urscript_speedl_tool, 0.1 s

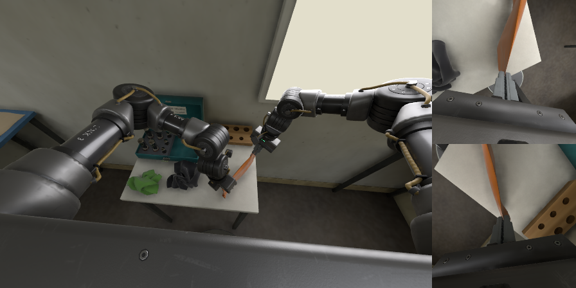R 183 617 388, -21 98 -4, -73 -13 67, 2. L 35 618 227, 21 98 4, 73 -13 -67, 2. Base. Head 5 55. Camera 744, 0 82 57, 100 0 0

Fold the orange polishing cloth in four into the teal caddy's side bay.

speedl(in_tool([0.003, 0.046, 0.037, 0.04, 0.00, -0.02]), a=5) # right
rq_move(255) # right
speedl(in_tool([-0.003, -0.048, 0.022, 0.03, -0.02, -0.02]), a=5) # left
rq_move(255) # left
set_base([0.000, 0.000, 0.00])
set_head([0.00, 0.00])
